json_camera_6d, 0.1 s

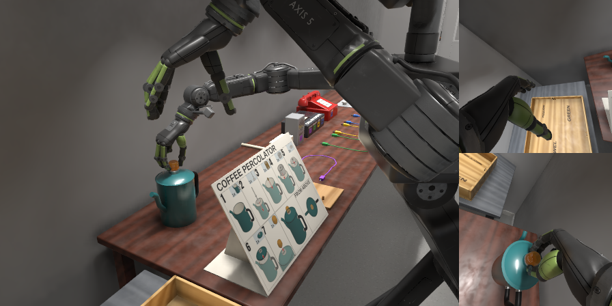R -175 35 1147, 2 92 38, -82 24 -52, 27, tips 15 24 125, 24 66 126, 6 66 126, -10 41 62, -21 40 56. L -58 -71 587, 4 92 38, 100 -1 -7, 96, tips 15 12 123, 21 -106 124, 4 -106 125, -13 -107 122, -28 -104 102. Base. Camera 1441, -3 -92 -38
{"right": {"position": [-0.175, 0.035, 1.147], "rotation": [0.574, 0.303, -0.761, -0.818, 0.239, -0.523], "gripper": 0.027, "thumb": [0.015, 0.024, 0.125], "index": [0.024, 0.066, 0.126], "middle": [0.006, 0.066, 0.126], "ring": [-0.010, 0.041, 0.062], "little": [-0.021, 0.040, 0.056]}, "left": {"position": [-0.058, -0.071, 0.587], "rotation": [0.062, -0.385, 0.921, 0.997, -0.010, -0.071], "gripper": 0.096, "thumb": [0.015, 0.012, 0.123], "index": [0.021, -0.106, 0.124], "middle": [0.004, -0.106, 0.125], "ring": [-0.013, -0.107, 0.122], "little": [-0.028, -0.104, 0.102]}, "base": [0.000, 0.000, 0.000]}

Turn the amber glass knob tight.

{"right": {"position": [-0.175, 0.035, 1.147], "rotation": [0.293, 0.357, -0.887, -0.955, 0.140, -0.260], "gripper": 0.012, "thumb": [0.016, 0.038, 0.122], "index": [0.023, 0.059, 0.124], "middle": [0.006, 0.058, 0.123], "ring": [-0.010, 0.041, 0.060], "little": [-0.021, 0.040, 0.055]}, "left": {"position": [-0.058, -0.070, 0.587], "rotation": [0.062, -0.385, 0.921, 0.997, -0.011, -0.071], "gripper": 0.096, "thumb": [0.015, 0.012, 0.123], "index": [0.021, -0.106, 0.124], "middle": [0.004, -0.106, 0.125], "ring": [-0.013, -0.107, 0.122], "little": [-0.028, -0.104, 0.102]}, "base": [0.000, 0.000, 0.000]}
